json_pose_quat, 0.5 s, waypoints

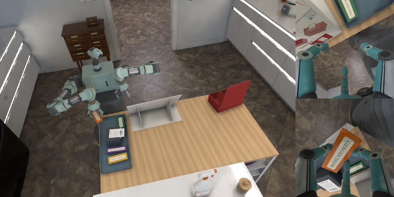R 382 -63 110, 0 1 -100, -38 93 0, 48, tips 0 -43 147, 19 19 143, -18 18 143. L 323 186 193, 0 2 -100, -1 -100 -2, 92, tips 0 54 147, 47 -27 147, -47 -27 147. Base. Camera 1530 206 1370, -69 9 -72, 21 97 -8
{"right": {"position": [0.382, -0.063, 0.110], "rotation": [0.002, -0.193, 0.981, 0.003], "gripper": 0.048, "thumb": [0.000, -0.043, 0.147], "index": [0.019, 0.019, 0.143], "middle": [-0.018, 0.018, 0.143]}, "left": {"position": [0.323, 0.186, 0.193], "rotation": [0.011, -1.000, 0.003, 0.000], "gripper": 0.092, "thumb": [0.000, 0.054, 0.147], "index": [0.047, -0.027, 0.147], "middle": [-0.047, -0.027, 0.147]}, "base": [0.000, 0.000, 0.000]}

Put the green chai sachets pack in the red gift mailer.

{"right": {"position": [0.362, -0.109, 0.130], "rotation": [0.002, -0.361, 0.933, 0.001], "gripper": 0.033, "thumb": [0.000, -0.017, 0.140], "index": [0.014, 0.001, 0.138], "middle": [-0.014, 0.001, 0.139]}, "left": {"position": [0.341, 0.130, 0.183], "rotation": [0.001, -1.000, -0.001, 0.000]}}
